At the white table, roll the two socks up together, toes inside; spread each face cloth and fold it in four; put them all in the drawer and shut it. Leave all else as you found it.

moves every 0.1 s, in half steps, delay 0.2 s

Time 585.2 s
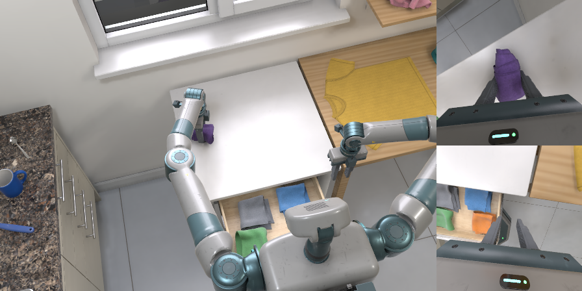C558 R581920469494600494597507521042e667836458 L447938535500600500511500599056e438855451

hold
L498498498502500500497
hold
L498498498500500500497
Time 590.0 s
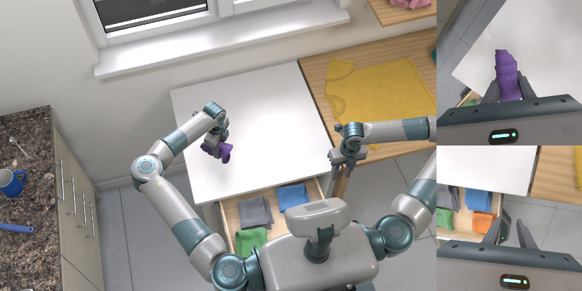C558 R581920469494600494597507521042e667836458 L468922502500600501544500590042e413842437

L559498429498528500500
L560498427498528500500
L560498427498528498500
L558498427500528498500
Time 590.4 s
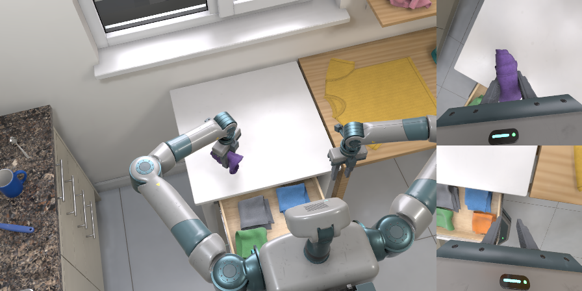C558 R581920469494600494597507521042e667836458 L477922491500600500558500581042e412842436

L558498427500528498500
L556500426500528500500e516494512
L556500426498528500500e521494515
L556502426498526500500e525498518
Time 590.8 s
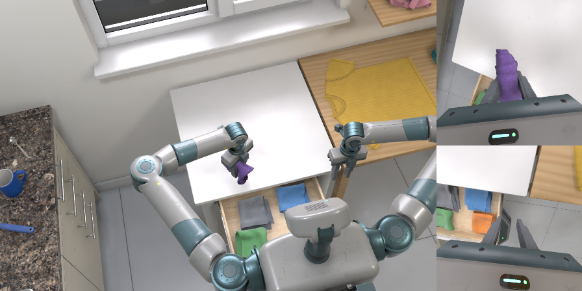C558 R581920469494600494597507521042e667836458 L486922479500600501570500571042e413842437

L556502425498524500500
L554504424498522500500
L554508424500522500500
L554510426500524500500
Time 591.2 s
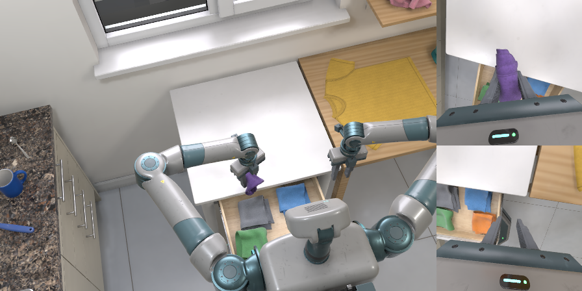C558 R581920469494600494597507521042e667836458 L496923468500600500580500560042e417841440

L554512426500524500500
L552512426498524500500
L552514426498524500500e543510526
L550516425498524500500
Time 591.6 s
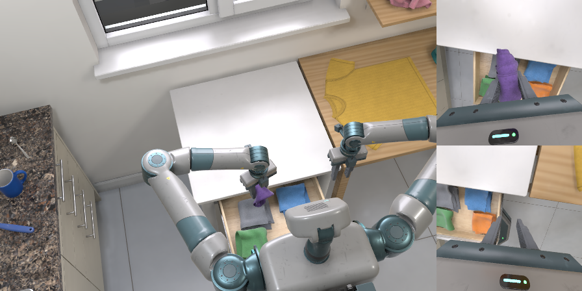C558 R581920469494600494597507521042e667836458 L505924456500600500587500549042e422843443

L550520425500524498500
L548524425500522500500
L543532426500518500500
L540542431500516500500
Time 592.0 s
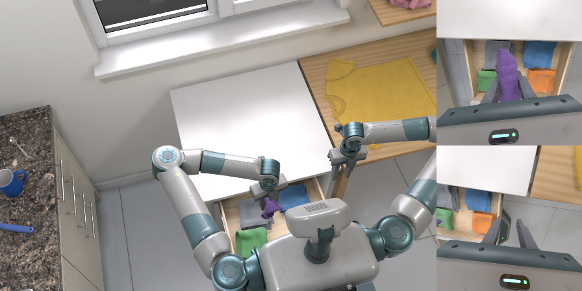C558 R581920469494600494597507521042e667837458 L513927444500600500593500537042e430845448

L537552437498514498500e553548518
L534558440498512498500
L528554449500510498500
L522546458500508500500
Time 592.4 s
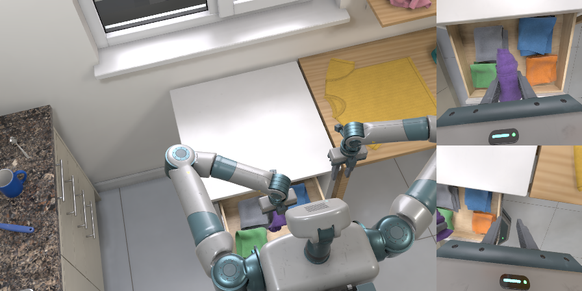C558 R581920469494600494597507521042e667837458 L520934433500600500596500527042e439852452

L513534470500506500500
L509522479
L505512489
hold
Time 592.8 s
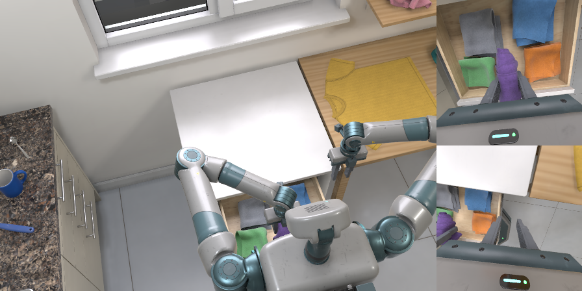C558 R581920469494600494597507521042e667837458 L524942425500600500597500522042e446859454

hold
hold
hold
L498502498
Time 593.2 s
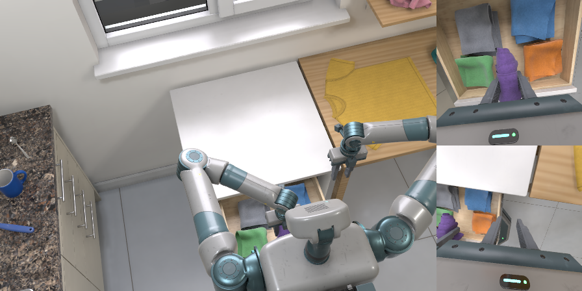C558 R581920469494600494597507521042e667837458 L525944424500600500598500522042e447861454

L499506496
L499514494
L500522492
L500532490
L501540488
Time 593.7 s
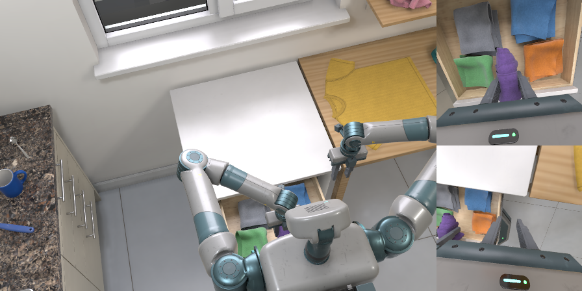C558 R581920469494600494597507521042e667837458 L525945424500600500598500522042e447862454

L501546488e506536493
L500550490e504536493
L502550492e504534493
L499550494
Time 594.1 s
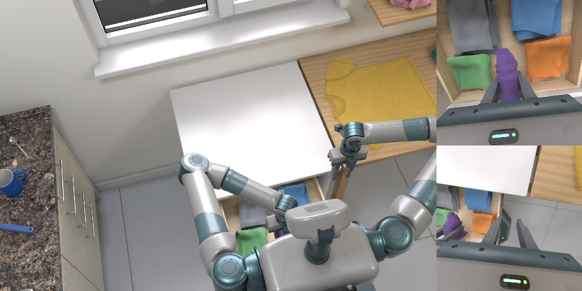C558 R581920469494600494597507521042e667837458 L525952422500600500598500522042e448868453

L499544496
L499538496
L498526498
L498516498
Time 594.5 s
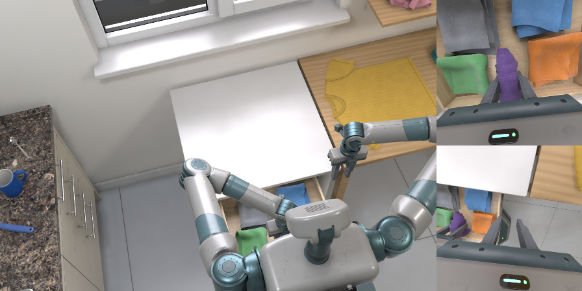C558 R581920469494600494597507521042e667837458 L525960422500600499598500522042e448874451

L498508498
hold
hold
hold
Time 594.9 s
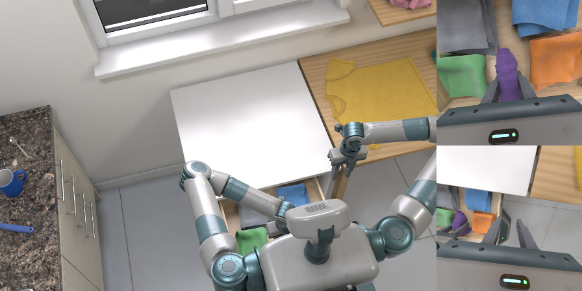C558 R581920469494600494597507521042e667837458 L525963422500600500598500522042e448876451

hold
hold
L500498498500500500521
hold
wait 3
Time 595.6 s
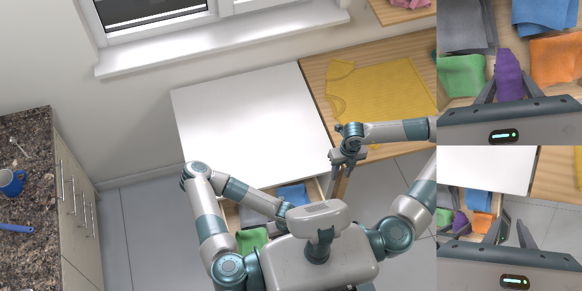C558 R581920469494600494597507521042e667837458 L525963422500600500598500522063e448877451

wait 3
L498500500500500500519
hold
hold
L498498498
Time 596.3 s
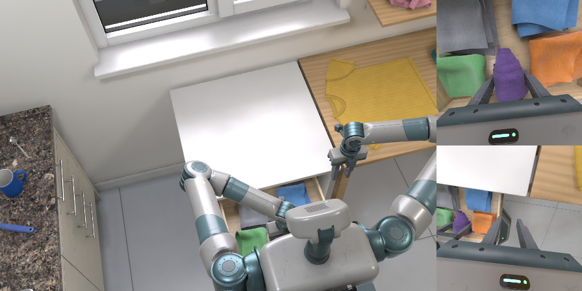C558 R581920469494600494597507521042e667837458 L525963422500600499598500522082e448877451

hold
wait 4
L498498498502500500509
hold
hold
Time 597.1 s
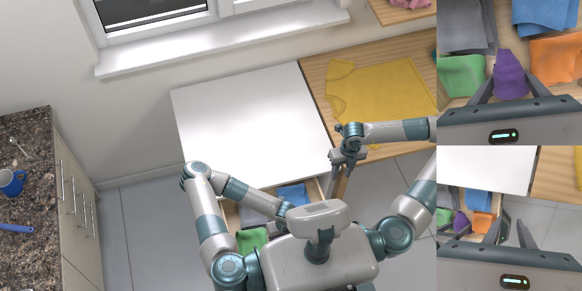C558 R581920469494600494597507521042e667837458 L525963422500600499598500522084e448877451

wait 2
L498496498
L497496497
L497494497
L494496499
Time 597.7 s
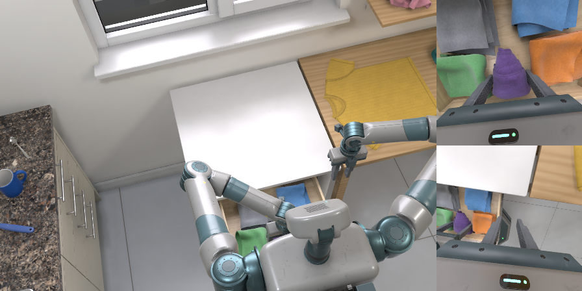C558 R581920469494600494597507521042e667837458 L525963422500600500598500522091e448877451

hold
hold
L498498498
hold
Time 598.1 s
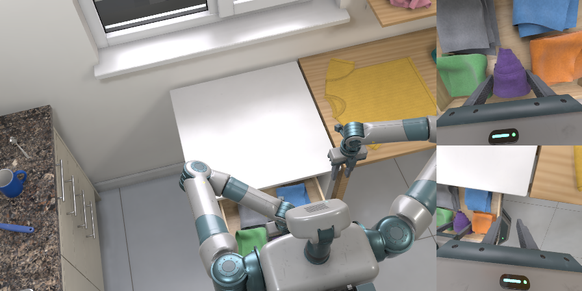C558 R581920469494600494597507521042e667837458 L525962422500600500598500522091e448876451

hold
L498492498
L498486498
L498474498
L500462498e498470510
L500446500e495456513
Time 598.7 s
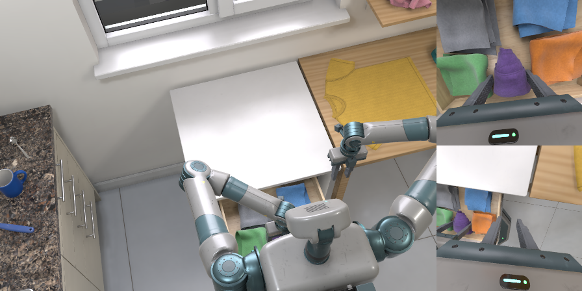C558 R581920469494600494597507521042e667837458 L525961421500600500598500522091e448876451

L498432502e497444514
L495424505498500500500e491438510
L492422508e482436508
L482426514496500499500e467436501
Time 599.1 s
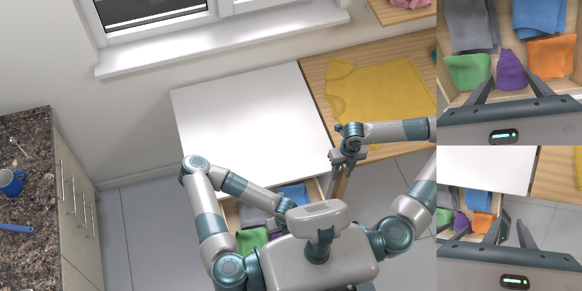C558 R581920469494600494597507521042e667837458 L525952422500600500598500522091e448870452

L473432521496500499500e454438494
L461440528494500499500e438440484
L454446531494500499500
L447452533494500499500
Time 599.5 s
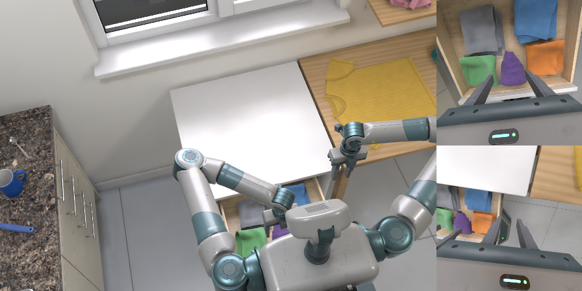C558 R581920469494600494597507521042e667837458 L522941425500600498598500522091e444859453

L443456532
L441460534497500497500
L439464533499498496500
L435468533499498494500
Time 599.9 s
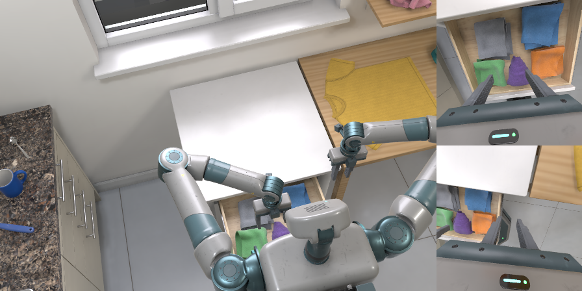C558 R581920469494600494597507521042e667837458 L513933430501600495598500522091e432851449

L434470530499496494500
L430474527e419472443
L431476525499496496500
L429478525501498496500
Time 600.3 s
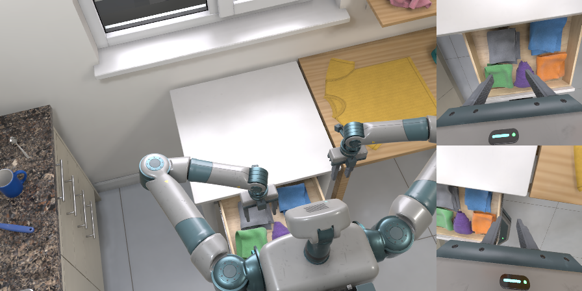C558 R581920469494600494597507521042e667837458 L503928436504600495597497523091e419846441

L427482524501496496500
L427484522501496494500
L425486522
L426486520501496494500
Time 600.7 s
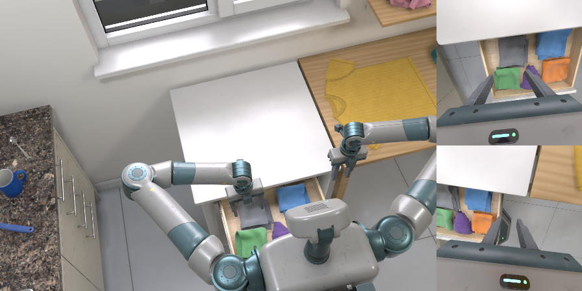C558 R581920469494600494597507521042e667837458 L492925440507600495597494525091e406843431

L424488518501496496500
L425488516501496494500
L425490516503496497500
L423490513503494495500
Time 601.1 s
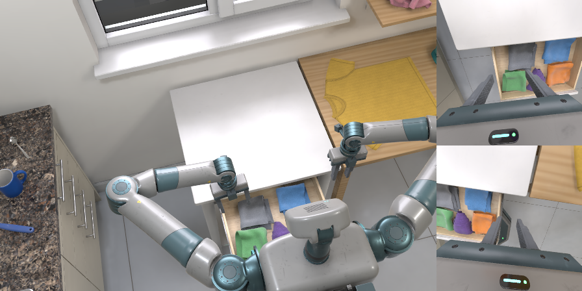C558 R581920469494600494597507521042e667837458 L480923444510599495596491527091e395842419

L426492512e460496433
L432494509501496496500e465496439
L443496508501496496500
L458498503
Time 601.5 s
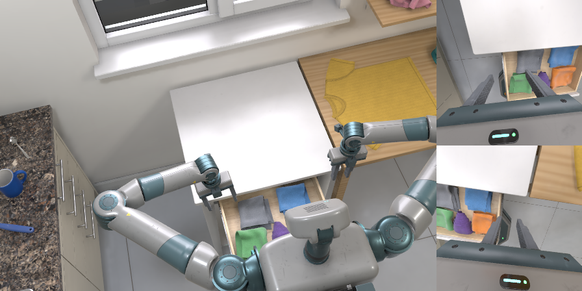C558 R581920469494600494597507521042e667837458 L467921446513599497595488529091e387842407

L473498502
L486498499
hold
hold
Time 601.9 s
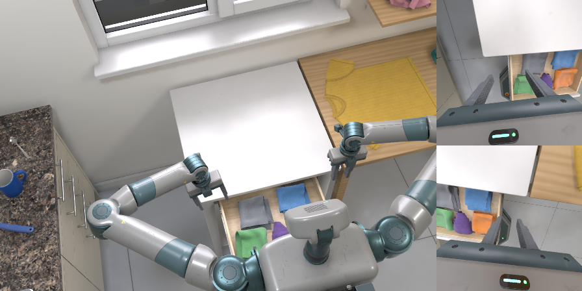C558 R581920469494600494597507521042e667837458 L461921447515599497594486531091e383842400

hold
hold
hold
L502500500
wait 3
L500498498
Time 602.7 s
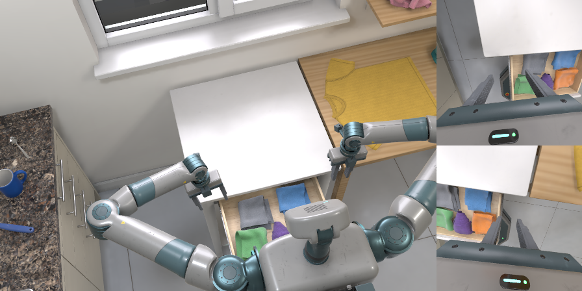C558 R581920469494600494597507521042e667837458 L460921448515599497594487531091e383842399

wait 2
B496500500
B483500500
B468500500
B459500500
B463500500
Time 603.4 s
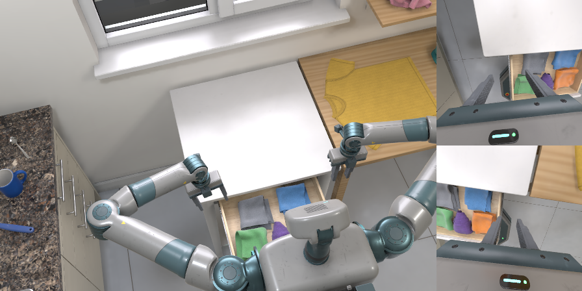C558 R581920467494600493597507521042e668837456 L461922446515599497594487531091e383842397

B477500500
hold
hold
hold
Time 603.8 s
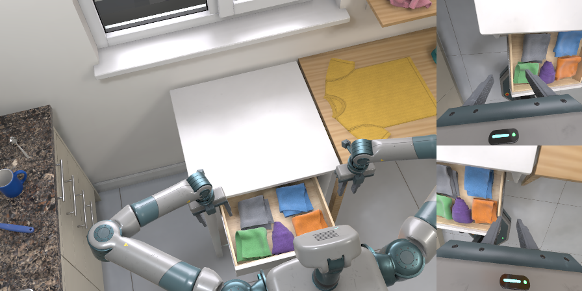C558 R585919451494600495597507521042e671837442 L464920430515599498594487530091e386842383

hold
hold
hold
hold
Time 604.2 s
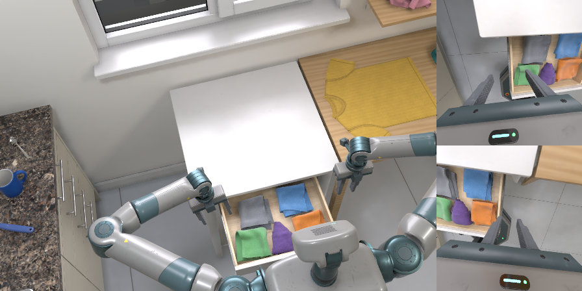C558 R584920454494600493597507521042e671837443 L464922433515599497594487531091e386842384

hold
hold
hold
R499498496500500500513
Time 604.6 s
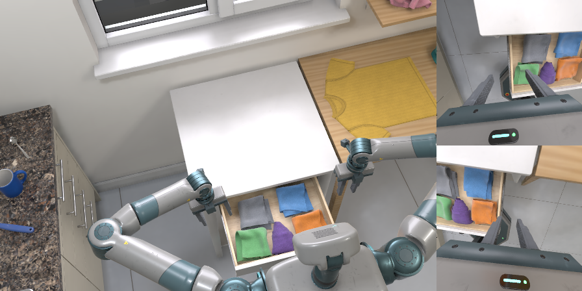C558 R585920453494600494597507521042e671837442 L464921432515599497594487531091e386842383

R495498495
R488500491
R473502482500500498500
R459504472501500496500
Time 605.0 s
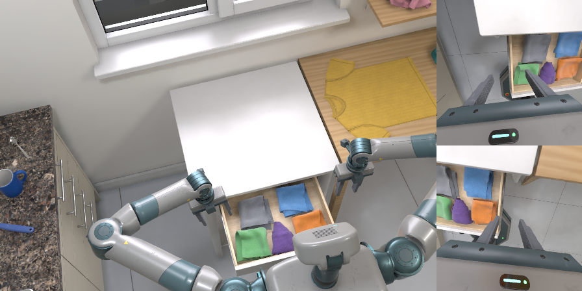C558 R584920453494600493597507521055e671837442 L464921432515599497594487531091e386842383

R442506458501500494500
R429508449502500492500
R421512441502500492500e394496568
R420514437502498492500e382498568
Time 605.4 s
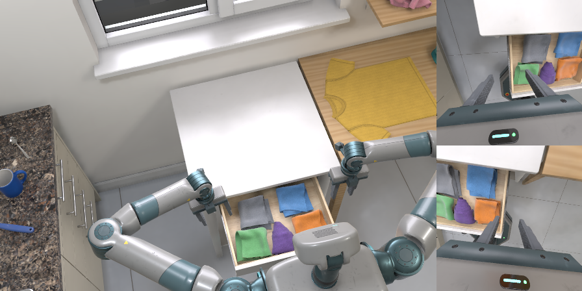C558 R579921449496600494598505521055e665837447 L464921432515599497594487531091e386842383

R420516435502498492500e375502564
R421516433502498492500e372508559
R421518431501500494500e367512552
R424520429501500496500e369516544
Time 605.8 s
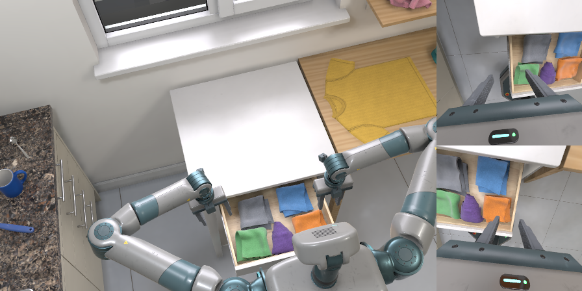C558 R566923440501600495598500522055e647836458 L464921432515599497594487531091e386842383

R424522429e371524534
R424524427498500502500e377530526
R424526427
R427526426497500503500
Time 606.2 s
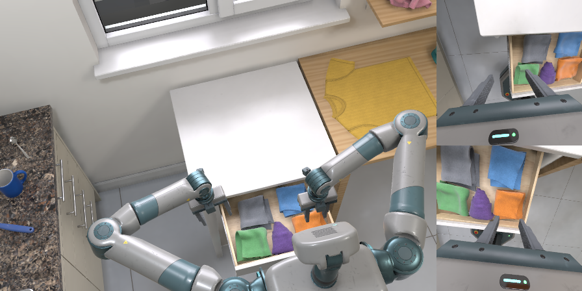C558 R553926429504600496598497522055e625838467 L464921432515599497594487531091e386842383

R433530423497500503500
R438532418497500503500
R447534416499500504500
R456534412501500504500e392552490
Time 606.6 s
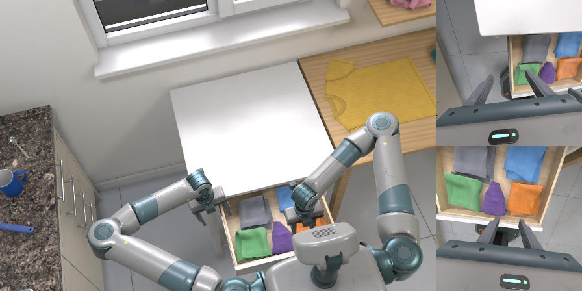C558 R541931417503600494598498522055e605844470 L464921432515599497594487531091e386842383

R467538409503500505500e393554484
R479542411505500503500
R489548430509500504500
R498550454513500505500
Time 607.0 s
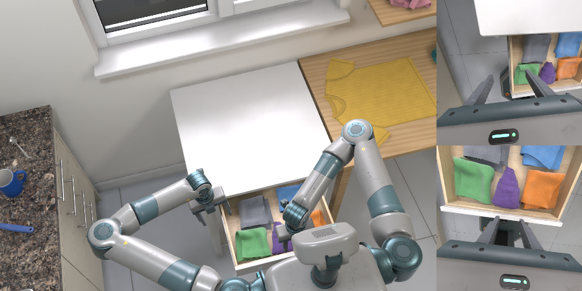C558 R533937404502600495598499522055e587853469 L464921432515599497594487531091e386842383

R501542476513500505500
R503532488510500502500
R503518495506500501500
hold
